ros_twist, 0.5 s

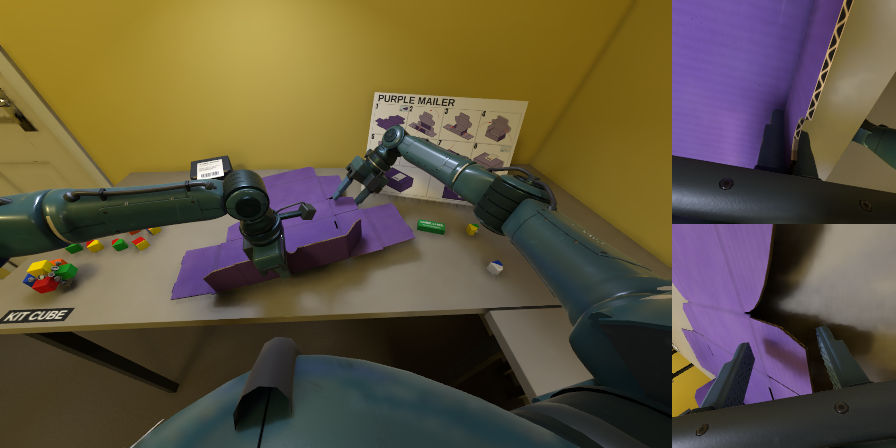R 613 -159 44, -2 63 -77, 4 -77 -63, 60. L 410 29 35, 0 -12 -99, -100 -2 0, 3. Base. Head -13 43. Camera 110 -18 443, 71 -16 -69, -22 -98 0

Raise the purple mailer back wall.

right_twist: {linear: {x: 0.001, y: 0.004, z: 0.007}, angular: {x: -0.02, y: 0.00, z: 0.00}}
right_gripper: {position: 0.060}
left_twist: {linear: {x: 0.000, y: -0.003, z: -0.016}, angular: {x: 0.10, y: 0.00, z: 0.00}}
left_gripper: {position: 0.000}
cmd_vel: {linear: {x: 0.000, y: 0.000}, angular: {z: 0.000}}
head: {pan: 0.00, tilt: 0.00}
